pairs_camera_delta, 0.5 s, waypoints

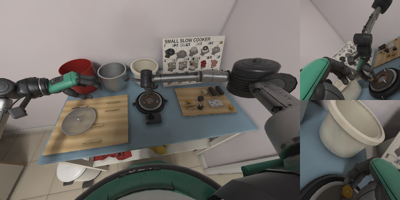R -6 -48 627, 1 61 79, 21 -77 60, 27, tips 14 27 124, 24 69 126, 5 68 125, -10 41 58, -22 41 52. L -238 -34 426, 50 28 82, -72 66 21, 46, tips 15 -16 125, 24 -77 125, 6 -77 125, -10 -40 66, -21 -39 60. Base. Head -9 48. Camera 513, 1 -62 -79

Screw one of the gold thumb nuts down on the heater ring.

R: position x=+2 y=+0 z=+0 rotation rx=-0.6 ry=-35.2 rz=-45.2 grip=+2 thumb thumb_x=+1 thumb_y=-2 thumb_z=+0 index index_x=+0 index_y=-1 index_z=+0 middle middle_x=+1 middle_y=+1 middle_z=+0 ring ring_x=+0 ring_y=-1 ring_z=+5 little little_x=+0 little_y=-1 little_z=+5 | L: position x=+0 y=+0 z=+1 rotation rx=+0.0 ry=-0.1 rz=+0.0 grip=+1 thumb thumb_x=+0 thumb_y=+1 thumb_z=+0 index index_x=+0 index_y=+1 index_z=+0 middle middle_x=+0 middle_y=+1 middle_z=+0 ring ring_x=+0 ring_y=+0 ring_z=+0 little little_x=+0 little_y=+0 little_z=+0 | base forward=+0 left=+0 turn_left=+0.0 | head pan=+0.4 tilt=+0.1
